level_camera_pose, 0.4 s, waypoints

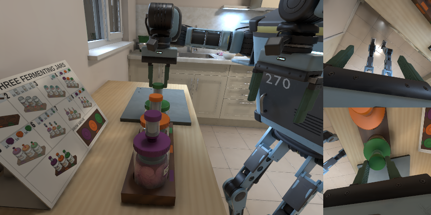R -3 177 589, -1 100 0, -100 -1 3, 39. L 267 152 376, 0 100 0, -37 0 93, 110. Base. Camera 396, 2 41 91, 100 -5 0
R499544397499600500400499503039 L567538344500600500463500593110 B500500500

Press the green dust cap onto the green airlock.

R499544397500600500400500503052
